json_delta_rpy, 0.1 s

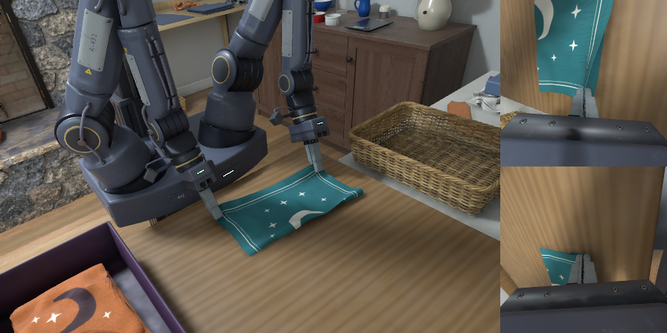R 282 -45 22, 48 8 -87, -87 12 -47, 2. L 316 242 23, 48 -16 -86, -86 9 -49, 2. Base. Camera 860 -319 558, -69 46 -55, 60 79 -10

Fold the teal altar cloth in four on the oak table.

{"right": {"position": {"x": 1.5, "y": -0.3, "z": 0.1}, "rotation": {"roll": -0.1, "pitch": 0.1, "yaw": 0.0}, "grip": 0.19}, "left": {"position": {"x": 2.1, "y": -0.7, "z": 1.3}, "rotation": {"roll": 0.2, "pitch": -0.3, "yaw": 0.0}, "grip": 0.19}}
